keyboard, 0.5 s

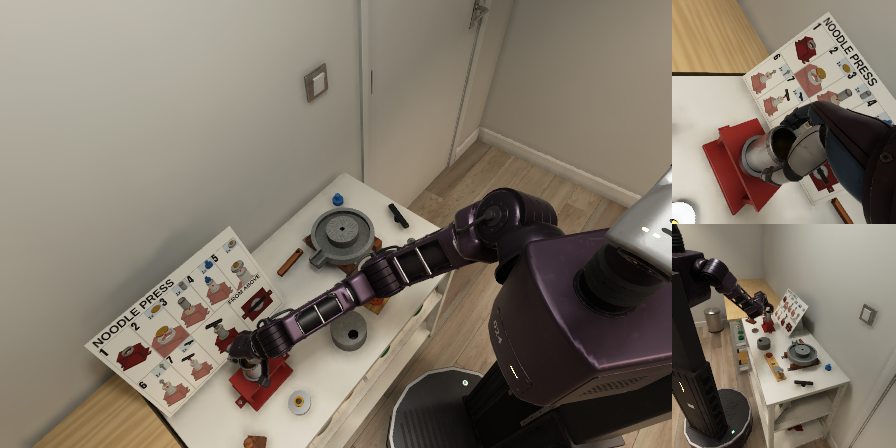R -271 950 303, 0 100 0, -97 0 24, 61, tips 12 3 104, 20 76 106, 6 77 106, -8 34 55, -18 32 49. Base. Camera 1097, -5 80 59, 100 7 0

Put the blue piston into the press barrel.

> d24 r37 w70 k1 e8 j14 x18 thumb 0 11 0 index 0 -9 0 middle 0 -10 0
